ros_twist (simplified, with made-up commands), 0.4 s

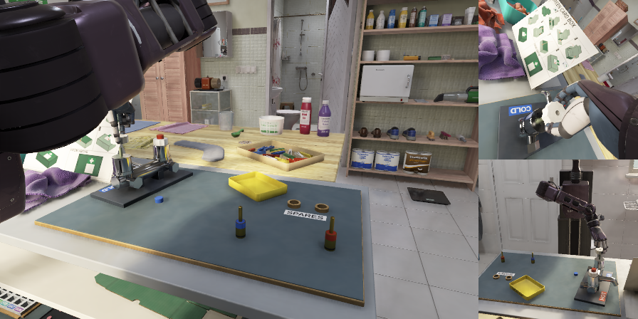R 543 138 978, 0 0 -100, 86 50 0, 36, tips 12 15 104, 20 63 106, 6 64 106, -8 35 48, -18 34 43. Base. Camera -114 -383 1155, 92 26 -30, 27 -96 -1

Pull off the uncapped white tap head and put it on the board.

twist: {linear: {x: -0.097, y: 0.017, z: -0.015}, angular: {x: -0.01, y: 0.00, z: 0.12}}
gripper: {position: 0.021}
thumb: {thumb_x: 0.000, thumb_y: -0.012, thumb_z: 0.006}
index: {index_x: 0.001, index_y: 0.007, index_z: 0.000}
middle: {middle_x: -0.001, middle_y: 0.009, middle_z: 0.002}
ring: {ring_x: 0.000, ring_y: 0.000, ring_z: 0.000}
little: {little_x: -0.001, little_y: 0.003, little_z: -0.002}
cmd_vel: {linear: {x: 0.000, y: 0.000}, angular: {z: 0.000}}
